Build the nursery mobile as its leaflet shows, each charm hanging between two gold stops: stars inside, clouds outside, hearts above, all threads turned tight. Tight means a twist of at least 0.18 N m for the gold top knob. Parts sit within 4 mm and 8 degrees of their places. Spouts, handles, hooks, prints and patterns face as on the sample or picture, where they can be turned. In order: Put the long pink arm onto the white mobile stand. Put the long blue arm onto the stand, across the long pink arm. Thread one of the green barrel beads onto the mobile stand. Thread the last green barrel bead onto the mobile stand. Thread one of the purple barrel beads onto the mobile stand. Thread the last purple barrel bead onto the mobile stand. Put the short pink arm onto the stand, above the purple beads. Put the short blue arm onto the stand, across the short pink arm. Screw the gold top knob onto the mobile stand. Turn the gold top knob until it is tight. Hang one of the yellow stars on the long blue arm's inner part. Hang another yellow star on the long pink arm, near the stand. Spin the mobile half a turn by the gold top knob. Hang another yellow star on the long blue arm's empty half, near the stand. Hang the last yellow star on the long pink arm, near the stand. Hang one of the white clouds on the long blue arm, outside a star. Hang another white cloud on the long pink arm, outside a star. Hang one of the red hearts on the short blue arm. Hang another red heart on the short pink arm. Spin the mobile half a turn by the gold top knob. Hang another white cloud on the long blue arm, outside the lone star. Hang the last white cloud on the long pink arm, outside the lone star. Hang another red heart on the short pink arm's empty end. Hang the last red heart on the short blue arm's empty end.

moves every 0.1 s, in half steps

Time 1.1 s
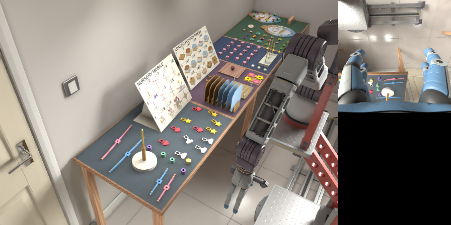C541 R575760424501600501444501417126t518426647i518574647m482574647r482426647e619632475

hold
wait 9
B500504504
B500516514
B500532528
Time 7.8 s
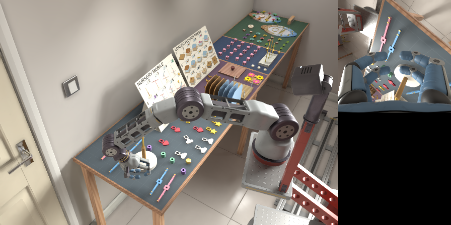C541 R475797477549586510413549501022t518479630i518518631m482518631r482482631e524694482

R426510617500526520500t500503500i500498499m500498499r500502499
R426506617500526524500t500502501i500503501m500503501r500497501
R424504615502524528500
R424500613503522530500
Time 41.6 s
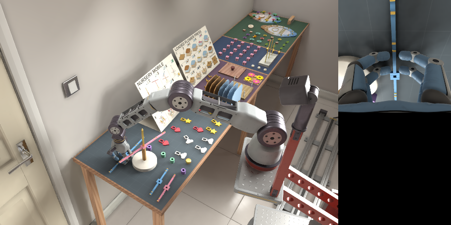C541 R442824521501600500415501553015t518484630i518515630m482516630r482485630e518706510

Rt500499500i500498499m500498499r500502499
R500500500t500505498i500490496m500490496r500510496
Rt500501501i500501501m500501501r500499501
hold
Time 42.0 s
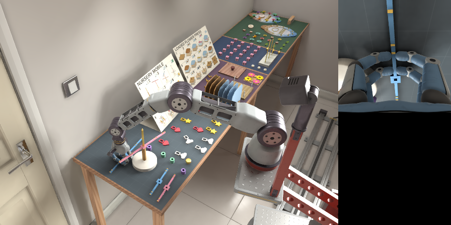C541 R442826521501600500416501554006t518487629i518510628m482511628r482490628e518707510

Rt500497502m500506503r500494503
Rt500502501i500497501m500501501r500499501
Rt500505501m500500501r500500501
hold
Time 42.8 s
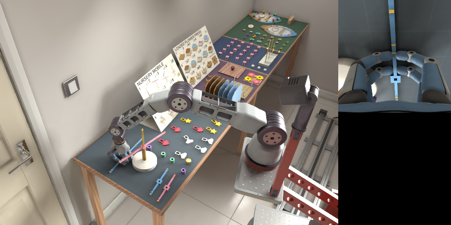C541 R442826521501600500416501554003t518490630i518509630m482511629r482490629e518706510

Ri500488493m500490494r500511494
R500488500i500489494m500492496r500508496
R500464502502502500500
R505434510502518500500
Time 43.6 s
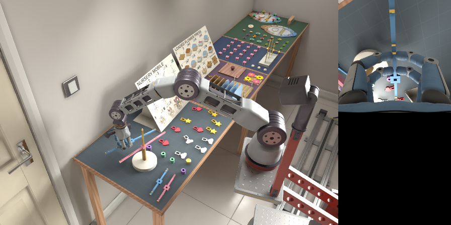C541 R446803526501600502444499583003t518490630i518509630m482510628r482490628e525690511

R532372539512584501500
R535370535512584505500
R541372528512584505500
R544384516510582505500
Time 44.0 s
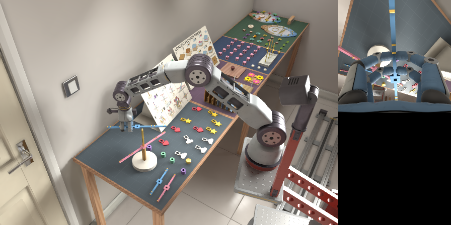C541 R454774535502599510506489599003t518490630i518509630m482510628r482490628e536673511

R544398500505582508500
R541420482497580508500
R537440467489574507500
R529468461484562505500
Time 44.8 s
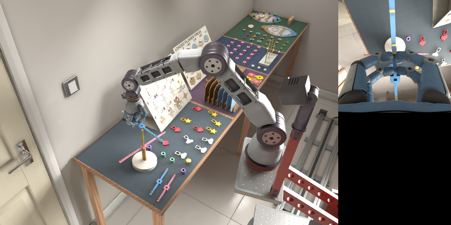C541 R464761526501600500572500570003t518490630i518509630m482510628r482490628e549659509

R500516500
R500504500500500500500
hold
R500500500
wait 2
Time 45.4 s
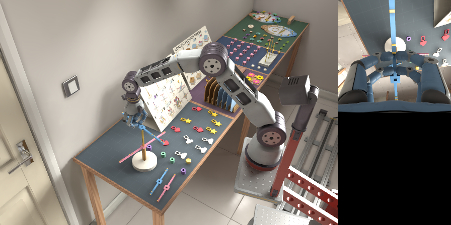C541 R464762526501600500572500569003t518490630i518509630m482510628r482490628e548659509

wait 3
R500502502
R502504504500502500500
R502506504
R500508502
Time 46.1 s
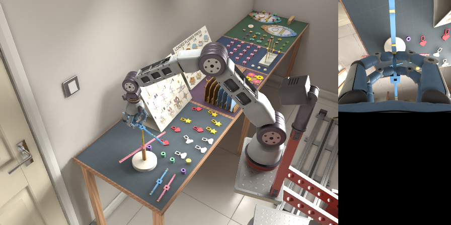C541 R464763526501600500573500569003t518490630i518509630m482510628r482490628e548659509

R500510500
R500512500
R500510500
R500512500
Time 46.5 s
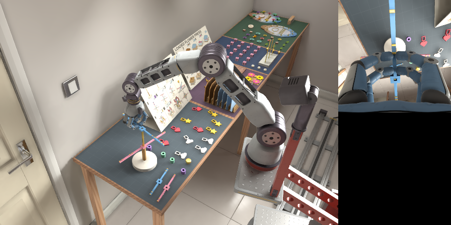C541 R464765526501600500573500569003t518490630i518509630m482510628r482490628e548660509

R500510500
R500512500
R500512500
R500510500
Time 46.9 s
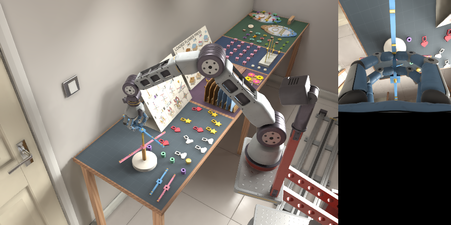C541 R464767526501600500573500569003t518490630i518509630m482510628r482490629e547661509

R500508500
hold
hold
hold
R500522500
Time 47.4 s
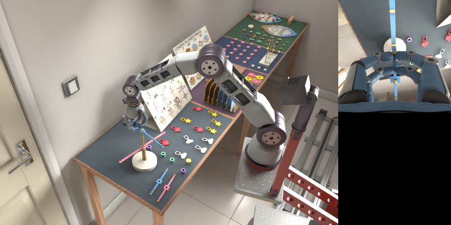C541 R464768526501600500573500569003t518490630i518509630m482510628r482490629e546661509

R500548500
R500574500
R500582500
R500586500
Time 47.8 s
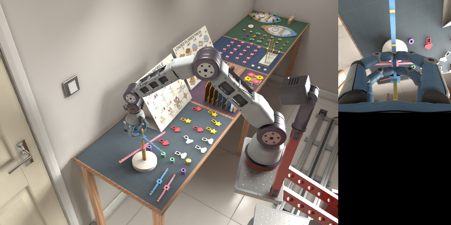C541 R464778526501600500573500569003t518490630i518509630m482510628r482490629e542666510

R500578500
R498558500
R498536500500498500500
R498516500
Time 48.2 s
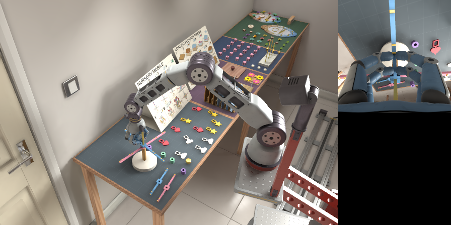C541 R464793526501600500572499569003t518490630i518509630m482510628r482490629e537672511

hold
hold
hold
Rt500503499i500494497m500496498r500504498
Rt500500501i500499500m500499500r500501500
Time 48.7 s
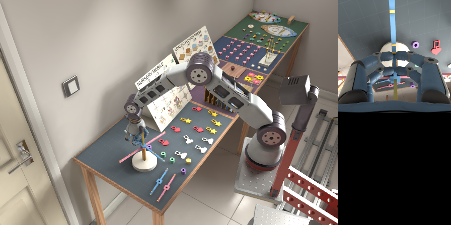C541 R464794526501600500572499569003t518490630i518509630m482510628r482490629e537672511

Rt500499500i500501500m500501500r500499500
hold
Rt500499499i500501500m500501500r500499500
Ri500501500m500501500r500499500
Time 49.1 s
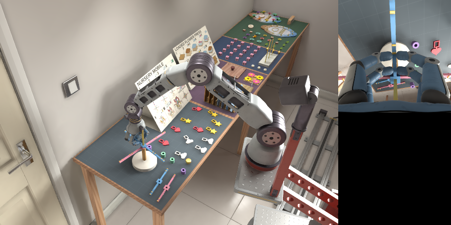C541 R464794526501600500572499569006t518489630i518511630m482511629r482489629e537672511

Rt500494500i500505500m500505500r500495500
Rt500491500i500510500m500509501r500491501
Rt500489500i500512500m500512501r500488501
Rt500491500i500510500m500510501r500490501
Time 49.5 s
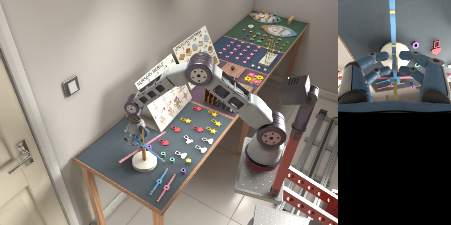C541 R464794526501600500572499569020t518481630i518517630m482517629r482483629e537672511

Rm500506501r500494501
hold
hold
hold
R498488504
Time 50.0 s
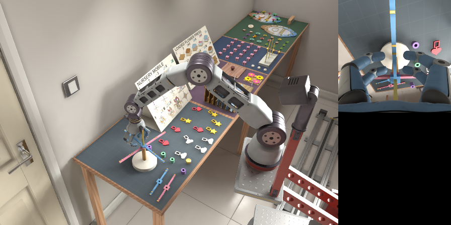C541 R464794526501600500572499569035t518474630i518525630m482525631r482475631e537672511

R495466512502498500500
R507448537504486502500
R532444569510466503500
R565454581516446501500
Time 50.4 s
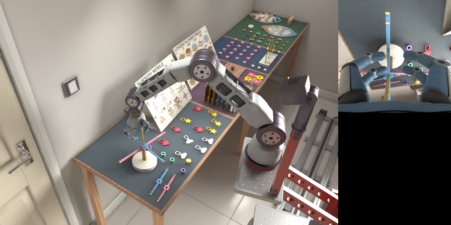C541 R466785534500600503564498577035t518474630i518525630m482525631r482475631e541667513

R592474564520432494500
R611496528519424484500
R618514491518420476500
R621526461515418471500
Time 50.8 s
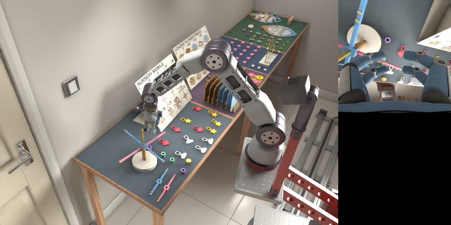C541 R487783541503599516518484597035t518474630i518525630m482525631r482475631e552657513

R622532445511420469500
R619534441509420467500
R611534442507420467500
R596536447503420470500
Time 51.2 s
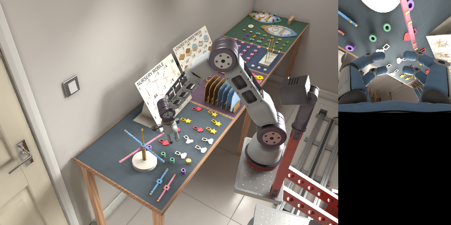C541 R511790531512595527459480589035t518474630i518525630m482525631r482475631e557651505

R574540451500420472500
R542550454496418476500
R504562453492416479500
R470570455489422485500
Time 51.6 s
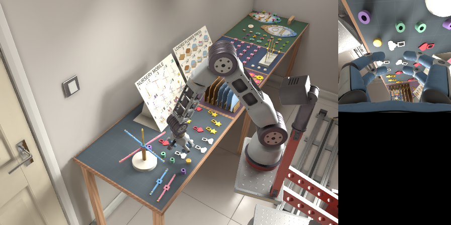C541 R521799521511594532414492551035t518474630i518525630m482525631r482475631e554654499

R448572456487430489500
R447564465488444495500
R457552472490458497500
R476532482494474499500
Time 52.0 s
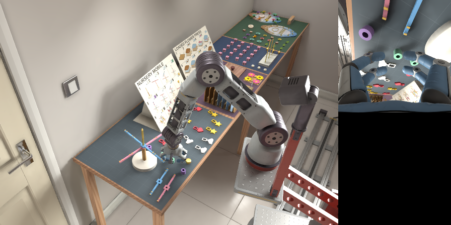C541 R512811514504596528401500515035t518474630i518525630m482525631r482475631e543663496

R489514491
hold
hold
hold
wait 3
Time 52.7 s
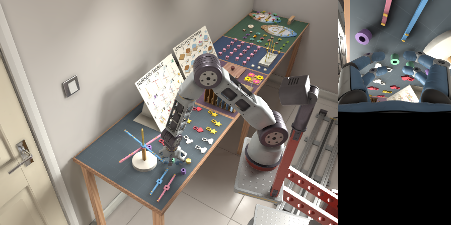C541 R510814512503596526400501507035t518474630i518525630m482525631r482475631e542664496

R501518506
R501538510498498500500
R501548512
R501540510
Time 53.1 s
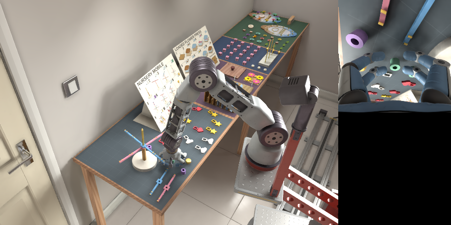C541 R510820514502597526400501506035t518474630i518525630m482525631r482475631e538669497

R501526508
hold
hold
hold
Rt500505500i500497500m500497500r500503500
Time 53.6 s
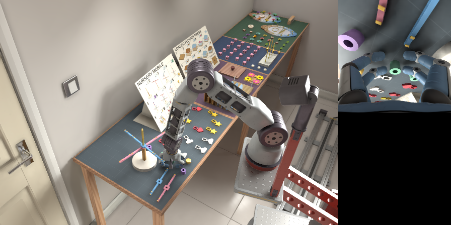C541 R510823515502597526400501507034t518474630i518525630m482525631r482475631e536671498

Rt500507500i500495500m500495500r500505500
Rm500495500r500505500
Ri500495500m500495500r500505500
Ri500496500m500496500r500504500
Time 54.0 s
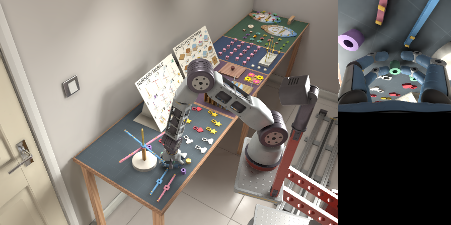C541 R510823515502597526400501507023t518481630i518520630m482520631r482480631e536671498

Rt500501500
Rt500498500i500499500m500499499r500501499
Rt500500499i500497499m500496498r500504498
Rt500501499i500496498m500495497r500505497
Rt500503499i500495498m500494498r500506498
R502490498m500494498r500506498
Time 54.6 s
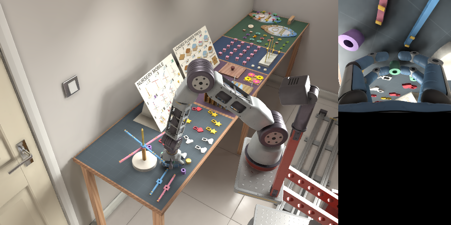C541 R510823515502597526400501506017t518482629i518515629m482518630r482482630e536671498

R508470495
R512442497506496495500t500500502i500504503m500500501r500500501
R514418503515488485500i500504503
R501400506520484480500m500499500r500501500
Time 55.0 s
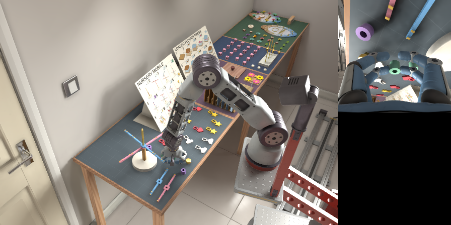C541 R512813515505595530400504503016t518483630i518515631m482518631r482482631e542664496

R475388508518486482500i500502500
R453380508513492489500
R442378505507496493500m500498499r500502499
R442380501502498498500
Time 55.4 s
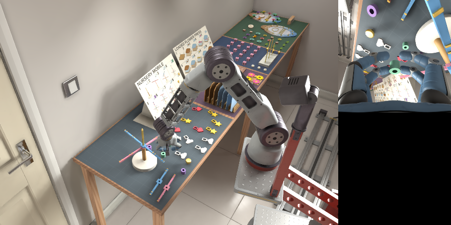C541 R505789516511591539401513497018t518483631i518517631m482518631r482482631e553654493

R442382497498498502500
R435386496492496505500m500497499r500503499
R429392492489494507500
R421408493487492507500
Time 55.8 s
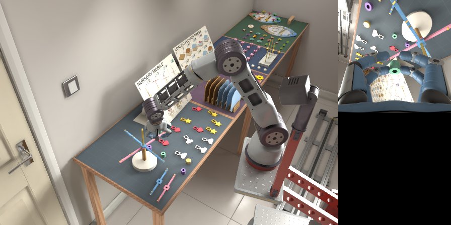C541 R492766515507593535401510493018t518483631i518517631m482518631r482482631e561648494

R417428493487490511500m500497499
R421458497487490511500
R436486498489492511500
R456508500493494507500r500503498
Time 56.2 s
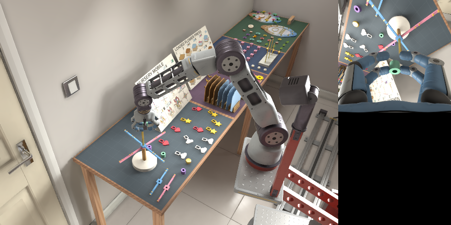C541 R476756514499596526401502487018t518483631i518517631m482518631r482482631e560649496

R480524500m500496498r500504498
R494522501
R502514500
hold
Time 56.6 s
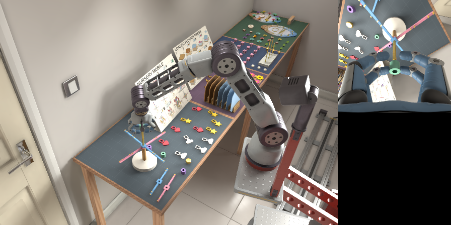C541 R473760514497597525401501485018t518483631i518517631m482518631r482482631e557651496

hold
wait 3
Rm500496499
hold
Rr500504498
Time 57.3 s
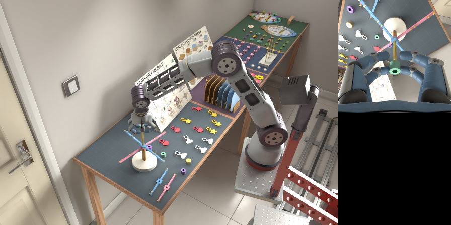C541 R473760514497597525401501485018t518483631i518517631m482518631r482482631e557651496

Rm500495498
Rr500505498
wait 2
R498502500500500502500
R498504502
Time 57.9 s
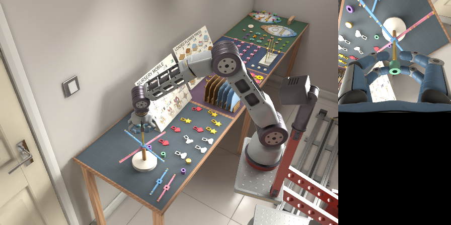C541 R473760514496597525401500485018t518483631i518517631m482518631r482483630e557651496

R498506502
R500508502r500505499
R500510500
R500512500
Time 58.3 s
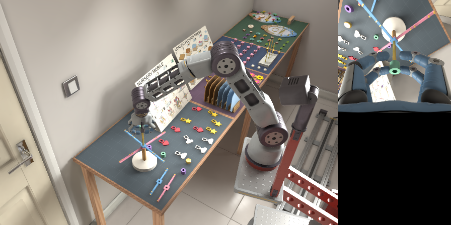C541 R473762514496597525401500485018t518483631i518517631m482518631r482483631e557651496

R500512500m500495497r500505498
R500510500
R500510500
R500510500m500495498
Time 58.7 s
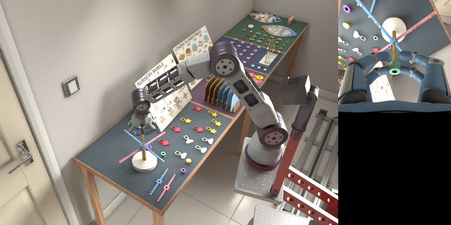C541 R473764514496597525401500485018t518483631i518517631m482517630r482483631e556652496

R500510500
R500510500
Rr500505497
hold
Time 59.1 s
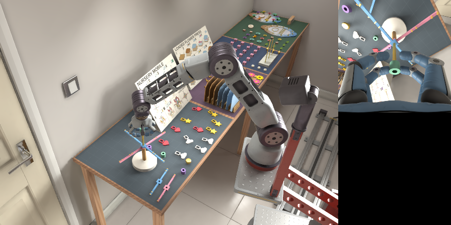C541 R473766514496597525401500485018t518483631i518517631m482517630r482483631e555653496

hold
R500504500
R500522500m500494498
R500544500r500506498
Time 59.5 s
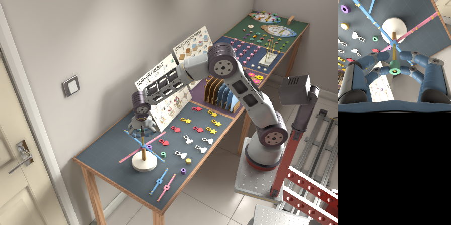C541 R473767514496597525401500485018t518483631i518517631m482517630r482483630e554653496

R500566500
R500576500
R500580500
R500572500
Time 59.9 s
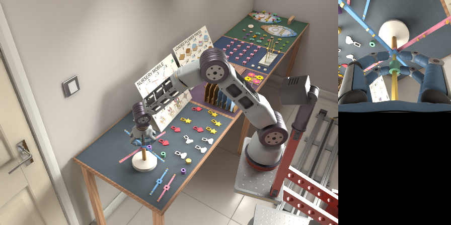C541 R473784514497597525401500485018t518483631i518517631m482517631r482483631e547659496

R500552500
R500532500
R500514500
hold
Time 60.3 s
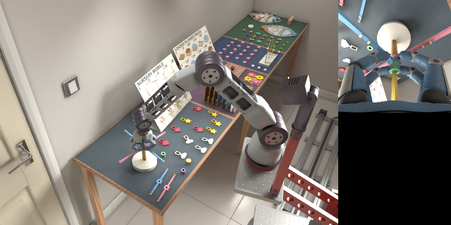C541 R473790514496597525401500485018t518483631i518517631m482517631r482482631e544662497

hold
R500500500
hold
Rt500497500i500503500m500498498r500502498
Rt500493500i500507500m500503498r500498498
Rt500492500i500508500m500506498r500495498
Rm500506499r500495499
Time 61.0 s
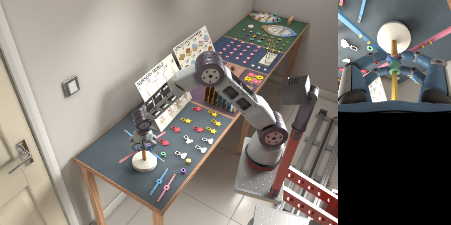C541 R473790514496597525401500485030t518477631i518523631m482520629r482480629e544662497

Rm500505501r500495501
Ri500501500
Rr500497502
Rm500501501
R501498490
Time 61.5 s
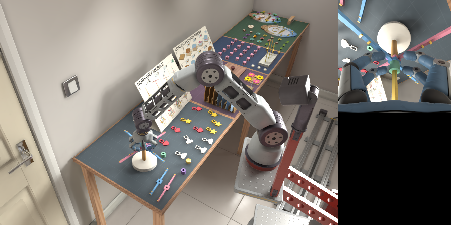C541 R473790514496597525401500485035t518474631i518525631m482525630r482475631e544662497

R505496469
R506474455
R506438453
R505402467
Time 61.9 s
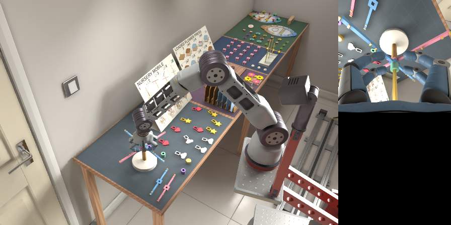C541 R474781506496597525401500485035t518474631i518525631m482525631r482475631e547659493

R503380484
R502374496498500500500
R500378500
R500398500
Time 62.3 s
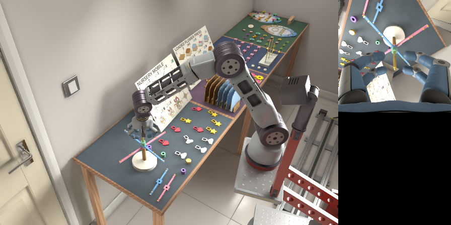C541 R475757505496597525401499485035t518474631i518525631m482525631r482475631e559650492

R500422500
R500452500
R500478500
hold
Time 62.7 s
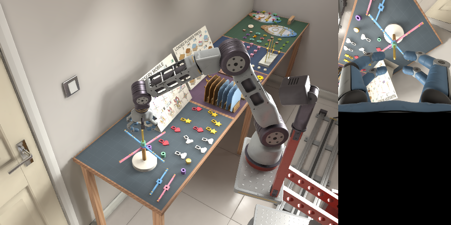C541 R475748505496597525401500485035t518474631i518525631m482525631r482475631e563647493

hold
R498500502
R498500504 B500500501
R501500506 B500499502
R501500508500502500500 B500499504
